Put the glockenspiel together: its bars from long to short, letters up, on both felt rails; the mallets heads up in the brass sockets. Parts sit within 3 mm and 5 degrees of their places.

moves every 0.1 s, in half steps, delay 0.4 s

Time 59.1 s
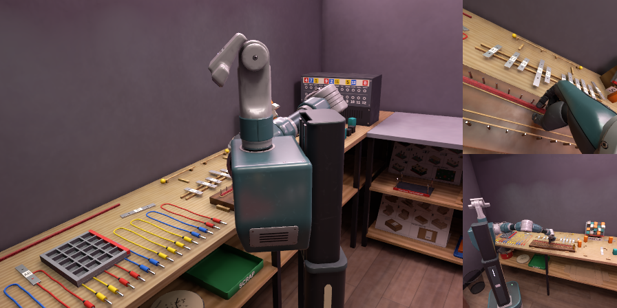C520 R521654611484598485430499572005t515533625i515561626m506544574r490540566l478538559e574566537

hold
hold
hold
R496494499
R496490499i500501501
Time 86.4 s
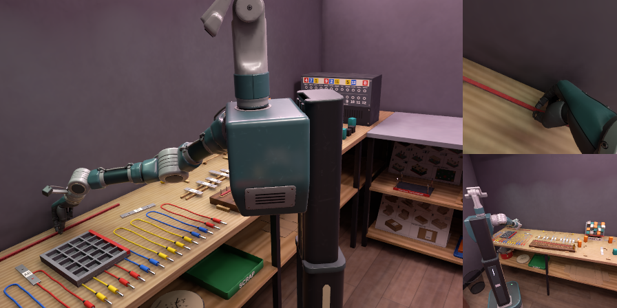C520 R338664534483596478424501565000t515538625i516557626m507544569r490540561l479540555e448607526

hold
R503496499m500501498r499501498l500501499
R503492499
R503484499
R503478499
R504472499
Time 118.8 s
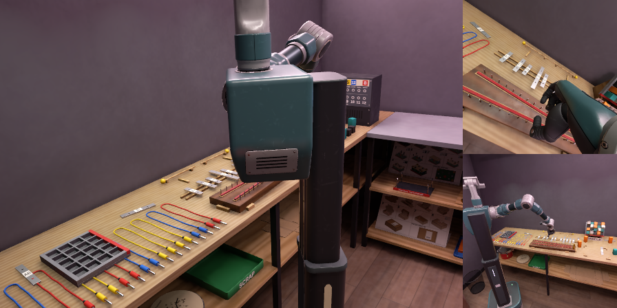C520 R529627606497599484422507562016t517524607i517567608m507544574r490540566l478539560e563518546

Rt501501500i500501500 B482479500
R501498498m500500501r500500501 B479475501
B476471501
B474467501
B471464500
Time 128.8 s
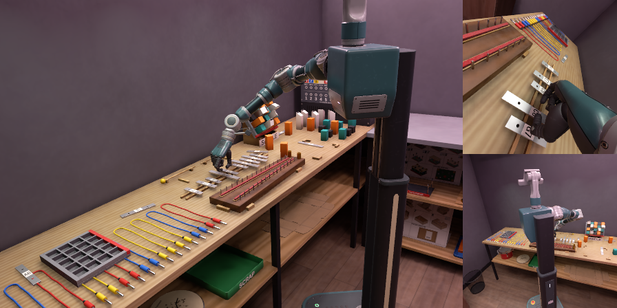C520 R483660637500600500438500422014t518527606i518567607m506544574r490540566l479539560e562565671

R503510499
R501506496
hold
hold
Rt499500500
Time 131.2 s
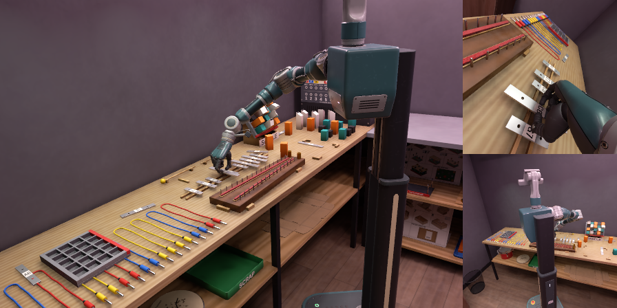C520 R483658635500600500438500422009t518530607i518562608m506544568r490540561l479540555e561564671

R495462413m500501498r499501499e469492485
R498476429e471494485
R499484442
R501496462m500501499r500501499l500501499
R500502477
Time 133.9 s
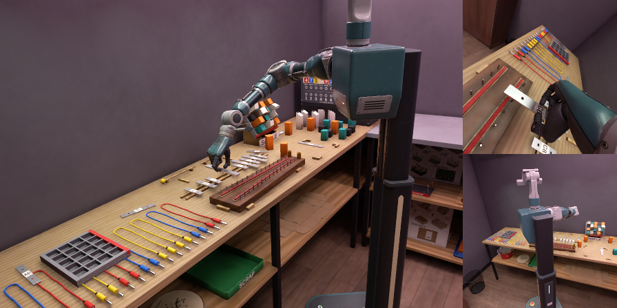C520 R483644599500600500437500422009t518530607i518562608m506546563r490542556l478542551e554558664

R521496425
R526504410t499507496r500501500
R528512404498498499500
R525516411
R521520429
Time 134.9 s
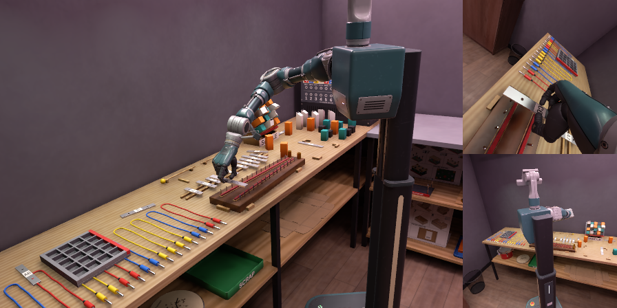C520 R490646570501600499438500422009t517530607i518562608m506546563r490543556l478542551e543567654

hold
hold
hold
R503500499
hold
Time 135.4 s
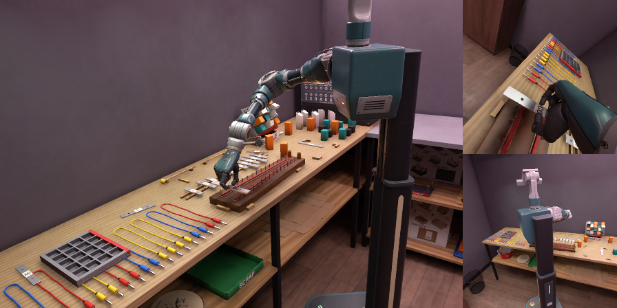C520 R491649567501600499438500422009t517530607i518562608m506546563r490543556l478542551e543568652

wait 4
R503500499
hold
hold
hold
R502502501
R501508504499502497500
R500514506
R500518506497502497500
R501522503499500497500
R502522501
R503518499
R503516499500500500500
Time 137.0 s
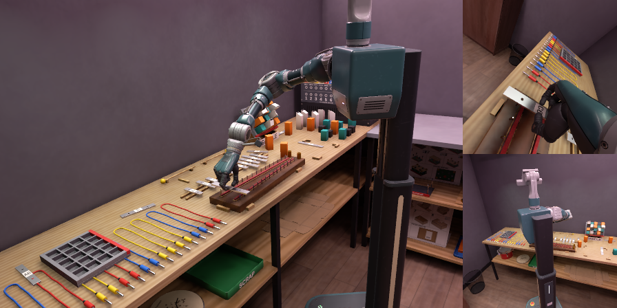C520 R491651569502600498437500422009t517530607i518562608m506546563r490543556l478542551e543569652

R501510498
R503506499
R503502499
Rt500506497i502491495
hold
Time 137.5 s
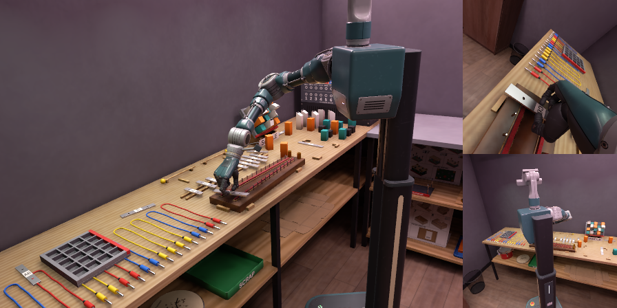C520 R491656569503600498437501422009t517530607i518563608m506546563r490543556l478542551e543571651

hold
hold
Rt500503499i501496498
Rt499500500i499500500
R504498499t500499500i500501500
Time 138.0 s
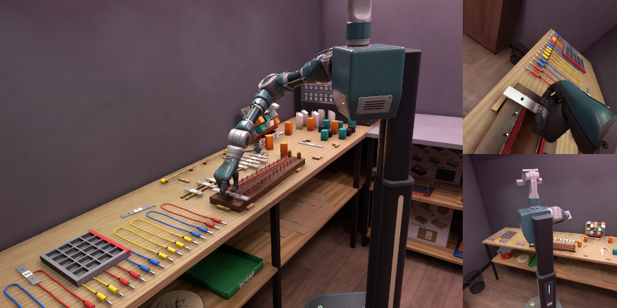C520 R491657569503600498437500422009t517530607i518562608m506546563r490543556l478542551e543571651

Rt500498500i500502500
Rt500497500i500503500
Rt500498500
R501498496i499503500m500499505r500500503l500499501
R501492496m500499506r500500504l501498505
R501482498i500501499m500500506r500499504l500499504
R503474510t500500499m500500506r500496505l501499506
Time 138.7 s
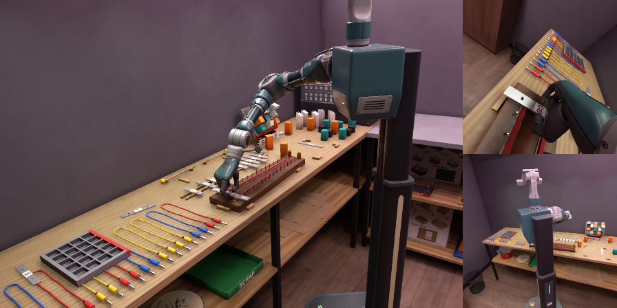C520 R491657570503600498437501422013t517527607i518565608m506546563r490543556l478542551e543571651

R506470525m500499505r500497504
R511476553m500499504r500498503l501499504
R515486578r500500502l500500502
R518494598l500500501
R519496607502500501500r500501501
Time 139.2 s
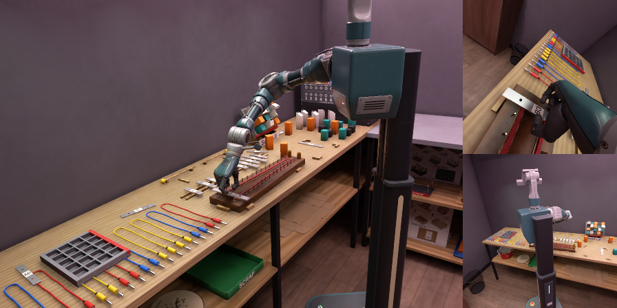C520 R491653571503600498437500422014t517527606i518567608m506544571r490540563l479539557e544568654

R521500612e558464544
R520502611501500503500
R520504611
R521506612
R521506612502498501500
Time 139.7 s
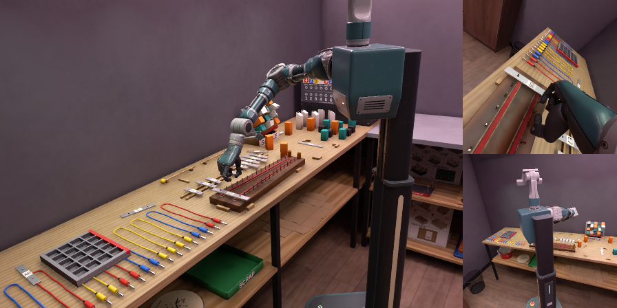C520 R495650594503600498437501422014t517527606i518567607m506544574r490540565l479539560e558559666

R520506611
R520508611
R520510611501500503500
R520510611
R520512609
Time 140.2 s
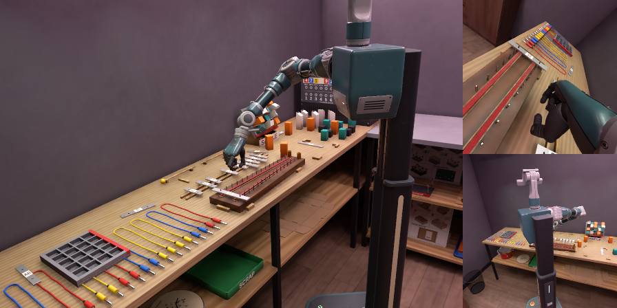C520 R500652624502600499437500422014t517527606i518567607m506544574r490540566l479539560e573556673

R519514600e502500501
R517514589502498501500
R511512570
R511514553502500501500
R507514532
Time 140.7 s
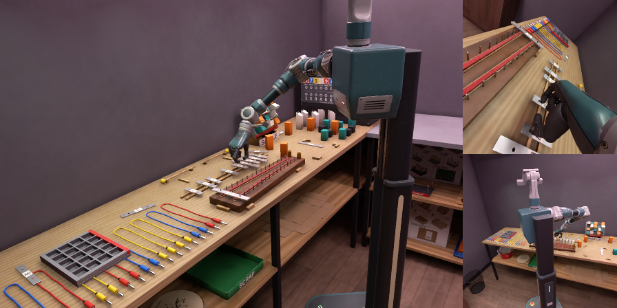C520 R505655653501600499437500422014t517527606i518567607m506544574r490540566l479539560e580555675

R507510517
R504506506
hold
hold
hold
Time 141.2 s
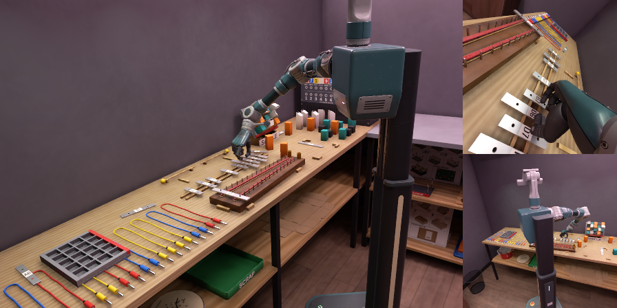C520 R507659669500600499438500422014t517527606i518567607m506544574r490540566l479539560e579557674

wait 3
R503502497
R506508496
R506516496
R506520496501500503500
R504520495
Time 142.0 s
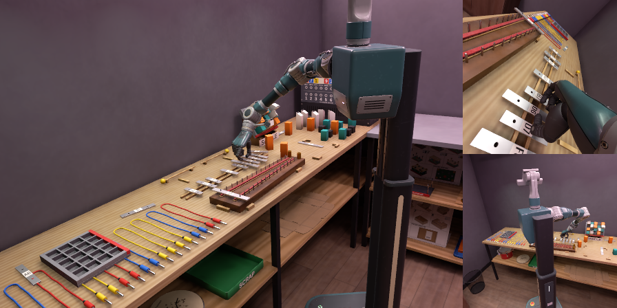C520 R507660669500600500438500422014t517527606i518567607m506544574r490540566l479539560e579558674

R503514497
R503508497e501516496
R503504497
R503502497
R501500498
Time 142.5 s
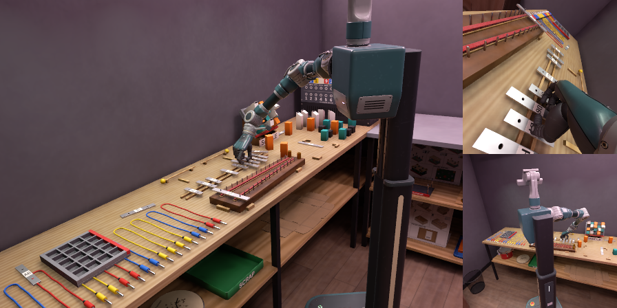C520 R508664669499600500438500422014t517527606i518567607m506544574r490540566l479539560e578560673

hold
hold
Rt500499501
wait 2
R501500496t500505500i500495500
hold
Ri500495500
Rt500501500
Rt500500499i500498499
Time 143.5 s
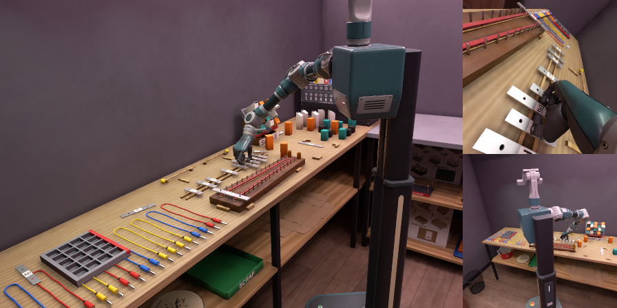C520 R508665669499600500438500422014t517527606i518567607m506544574r490540566l479539560e578562673

Rt501503498i501495498m500500497r500500497l500500498
Rt501505497i501494497l501500497
R503490499m500500497r500500497
R503480499t500507497i501492497m500500497r500500497l501501497
R501462492500500500500m500500497r500500497
R499450478m500500497r500500497l500500498
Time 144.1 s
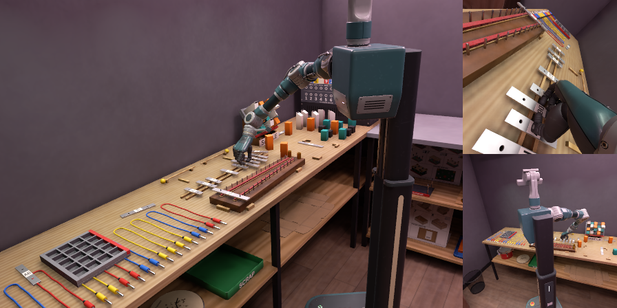C520 R508665668499600500438500422009t518530606i518563608m506544572r490540564l479539558e578562673

R495444454m500500497r500500497l500500498
R492446427
R490454405m500500497r500501498l500501498
R487462393
R487470389498500499500
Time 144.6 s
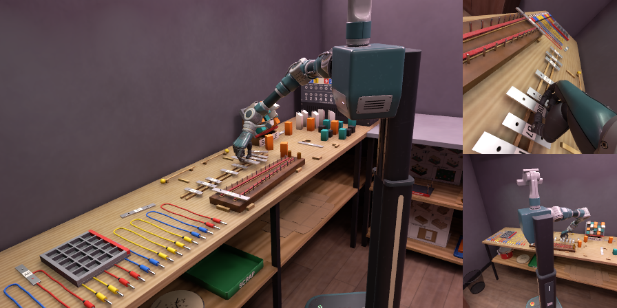C520 R508658666499600500438500422008t518530606i518563608m506544568r491540560l479540554e582556675

R487476387m500501498r499501499l500501499
R488480385
R488482385
R486486385r500502499
R488490385
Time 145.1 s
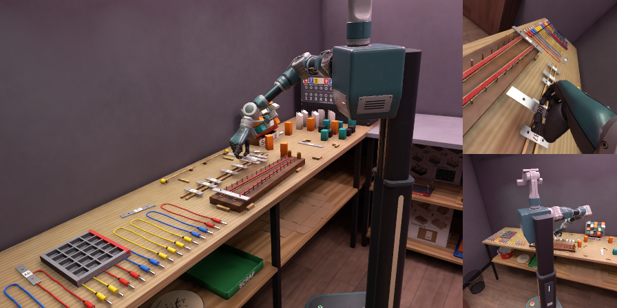C520 R504648641500600500438500422008t518530607i518563608m506544564r491541557l479541552e582553675

R489494383
R489496383500500500500
R490500386e437528469
R489502388e437534462
R488506396498500499500
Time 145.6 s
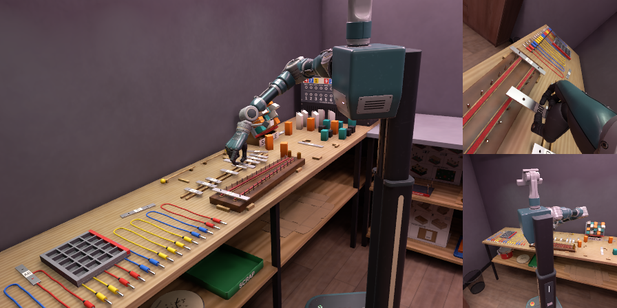C520 R500645612500600500438500422009t518530607i518563608m506545563r490543556l478542551e571559672

R492510410
R495518432500500500500
R498524453
R501522475
R501516490
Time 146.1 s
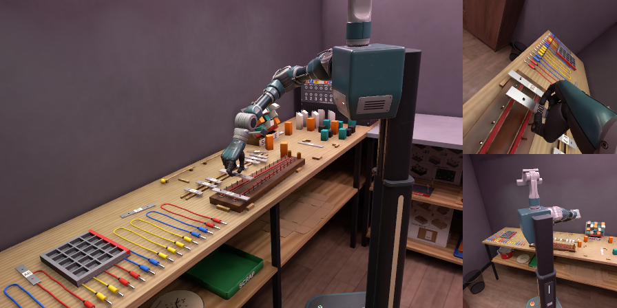C520 R497646583500600499438500421009t518530607i518563608m506545563r490543556l478542551e556568662

R501508498
R503504499
hold
hold
hold
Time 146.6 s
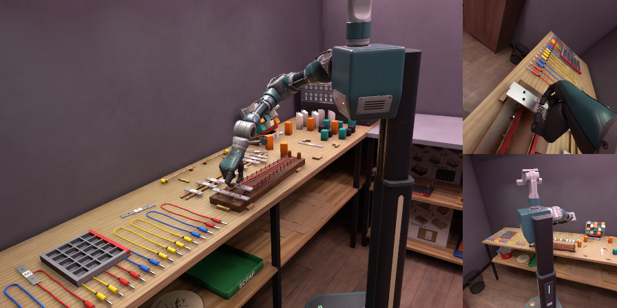C520 R496651575500600500438500421009t518530607i518563608m506545563r490543556l478542551e553573658

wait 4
R503502499499500497500
R502504501
R502512501497498497500
R502518501
R503522499498498499500
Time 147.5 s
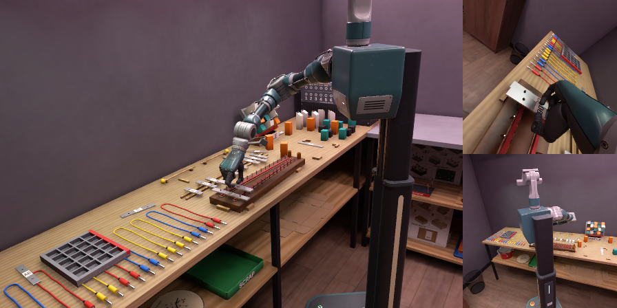C520 R496651575501600499438500421009t518530607i518563608m506545563r490543556l478542551e553573658

R503520497
R501514498
R501508498
hold
hold
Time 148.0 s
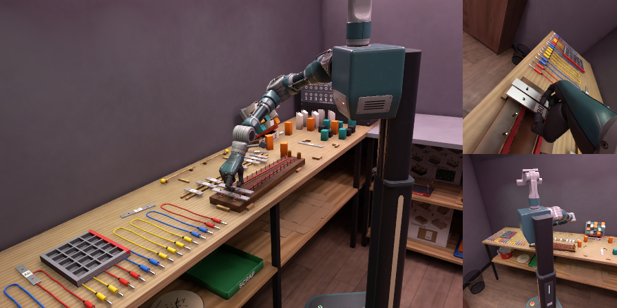C520 R496656576503600497439500420009t518530607i518563608m506545563r490543556l478542551e552575657

hold
hold
hold
Rt500503498i501496498
R504500499t500500499i500499500
Rt500499500i500501500
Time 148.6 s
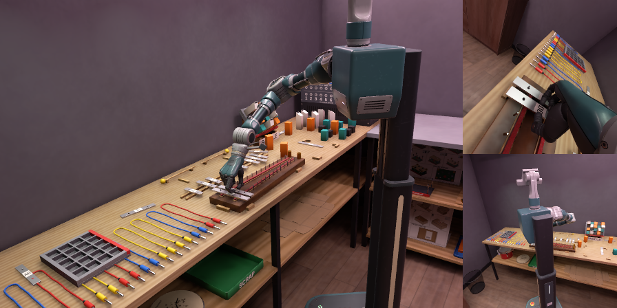C520 R496657575502600497439499420009t518530607i518563608m506545563r490543556l478542551e552575657

R504500499501500498500t500498500i500502500
Rt500497501i500503500
Rt500498500
Rt499498500i499503500
R499492496499500502500t499496500i499507500m500499504r500498504l500499501
R499482496i499507500m500498507l501497503
R499466502501500503500t500498500m500499508r500498507l501498505
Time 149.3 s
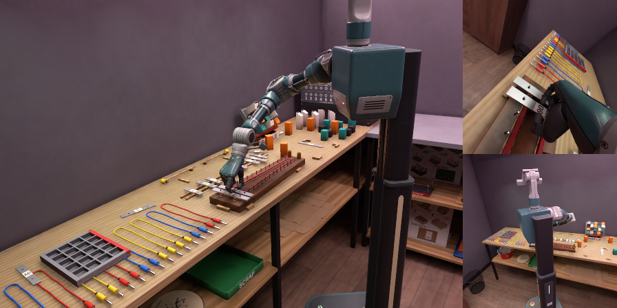C520 R496657576503600497439500420012t518528607i518565608m506545563r490543556l478542551e552575657

R503456516i500499500m500500506l500499503
R506456543502496501500i500498500m500501504r500500503l500500502
R509460569500492500500r500500502l500500502
R511466589500492500500m500500502r500500502
R510468597501490503500r500500502l500500502e551450542
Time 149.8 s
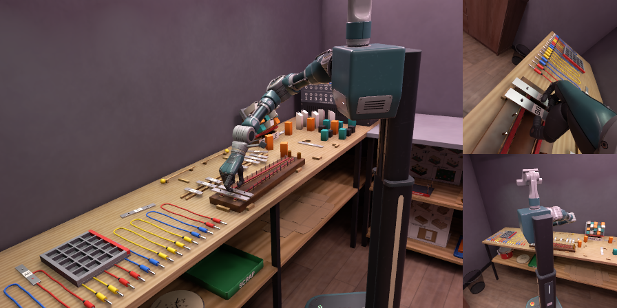C520 R496652576502600498439499420019t517524607i517572608m506543571r490541562l479539555e553572659

R509476594501490503500e547456534
R508484586502492501500l501500502e542474524
R507494568500494500500e534486517
R506500553500494500500
R505506534
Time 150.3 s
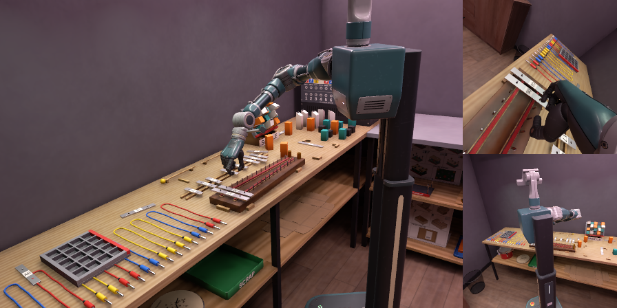C520 R498643597501600498445499416018t517524607i517570608m506543574r490541565l478539558e565560669

R503508516
R503506503
hold
hold
hold
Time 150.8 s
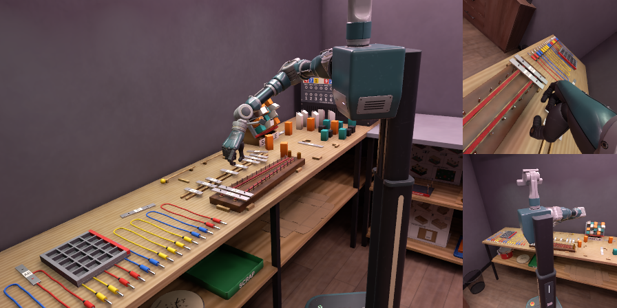C520 R499643612501600498449499414018t517524607i517570608m506543574r490541566l479539560e571558672

B499498499
B496493495
B492486488
B487478482
B483470476
B479464472
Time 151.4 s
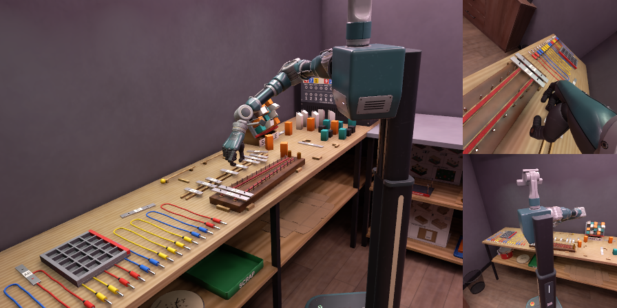C520 R499643613501600498449499414018t517524607i517570608m506543574r490541566l479539560e572558673

B477459468
B474456465
B473454462
B471453461
R501498496 B471452461
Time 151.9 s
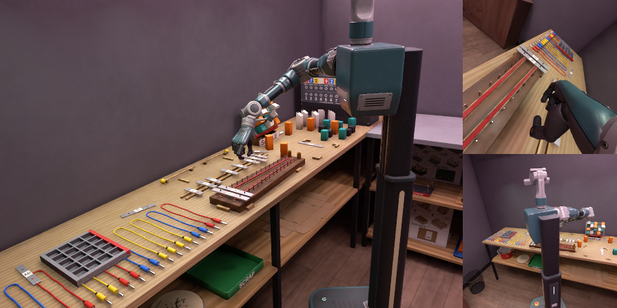C520 R512643636501600498442499418018t517524607i517570608m506543574r490541566l479539560e592558692

B472453462
B474455464
B476459467
B478464471
B481470475
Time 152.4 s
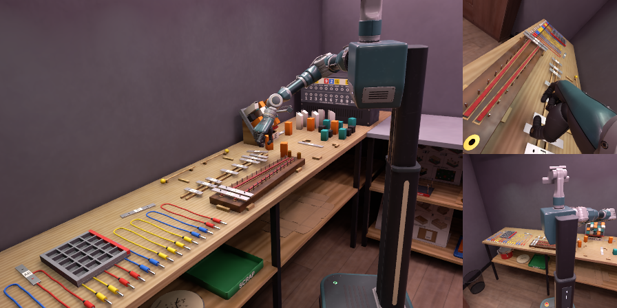C520 R540643673501600498432499427018t517524607i517570608m506543574r490541566l479539560e626558718

B486476480
B490482486
B495490492
hold
hold
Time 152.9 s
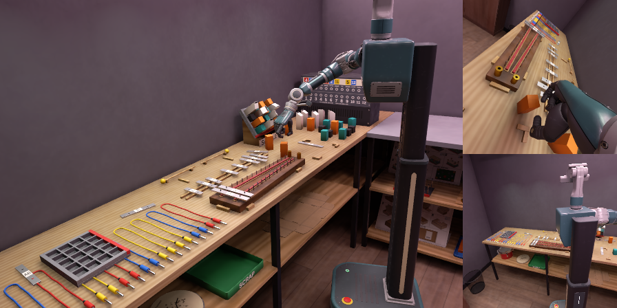C520 R567643702500600498424499436018t517524607i517570608m506543574r490541566l479539560e653558734

hold
hold
hold
hold
hold
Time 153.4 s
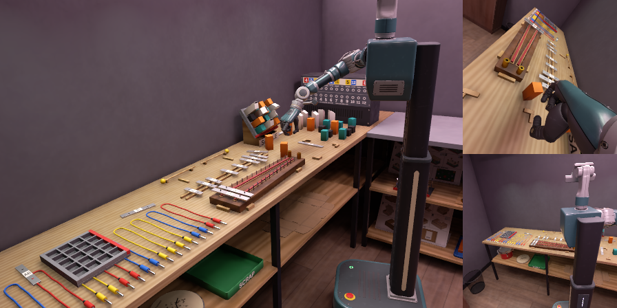C520 R569643704500600498423499437018t517524607i517570608m506543574r490541566l479539560e657558736

hold
hold
R506494502
R512490508
R525494520500496500500
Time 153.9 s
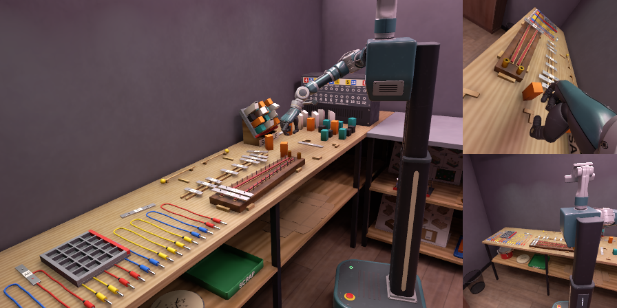C520 R570643705500600498423499437018t517524607i517570608m506543574r490541566l479539560e657558736

R539504533502494501500
R555518549502494501500
R564526559502492501500
R572536566502490501500
R573542569502490501500
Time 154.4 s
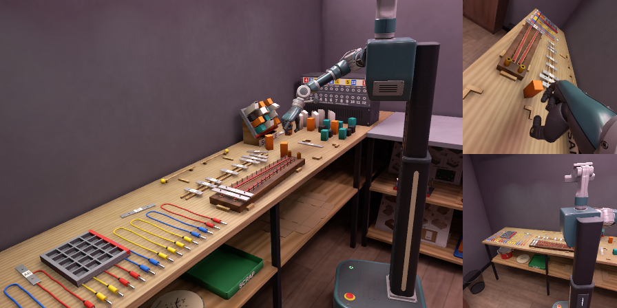C520 R574643709500600498424499435018t517524607i517570608m506543574r490541566l479539560e662556736

R567546562503490499500
R557544554503492499500
R545540542502494501500
R534534529
R520526516500496500500
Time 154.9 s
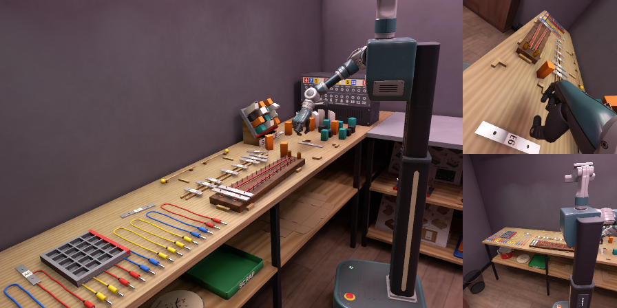C520 R592652726500600500429500429018t517524607i517570608m506543574r490541566l479539560e670555735

R510518508
R504510501
hold
hold
hold
